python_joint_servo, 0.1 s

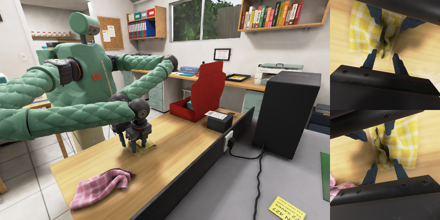R joints 76 64 -85 115 -90 89 71, 654 -347 28, -15 6 -99, 37 93 0, 46. L joints 93 -3 -104 100 81 -75 84, 578 -321 25, 14 -5 -99, -36 -93 -1, 46. Torso joints 575. Base. Camera 1003 -838 468, -36 85 -39, 92 38 -2
right.servo_j([1.328, 1.124, -1.480, 2.003, -1.578, 1.545, 1.247])
right.gripper.move(0.046)
left.servo_j([1.617, -0.060, -1.814, 1.737, 1.407, -1.304, 1.463])
left.gripper.move(0.046)
torso.move(0.575)
base.move(0.000, 0.000, 0.000)

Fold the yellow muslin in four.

right.servo_j([1.327, 1.123, -1.480, 2.002, -1.578, 1.545, 1.246])
right.gripper.move(0.043)
left.servo_j([1.617, -0.059, -1.814, 1.737, 1.409, -1.305, 1.462])
left.gripper.move(0.043)
